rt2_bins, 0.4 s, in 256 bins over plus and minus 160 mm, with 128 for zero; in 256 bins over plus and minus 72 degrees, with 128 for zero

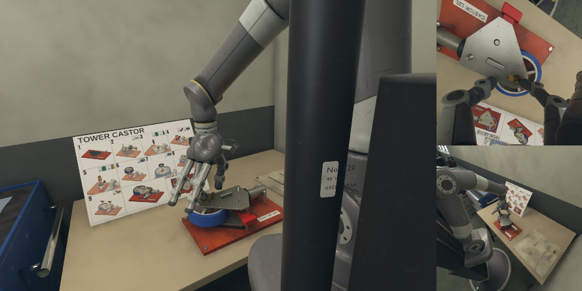R 356 244 109, 0 0 -100, -75 66 0, 44, tips 0 -36 175, 30 123 158, 0 31 178, -30 124 157. Base. Camera -244 256 435, 95 -7 -31, -9 -99 -6

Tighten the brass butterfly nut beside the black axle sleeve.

0 128 128 128 128 128 128 172 128 128 128 128 128 128 128 126 127 128 128 128 128 128 128
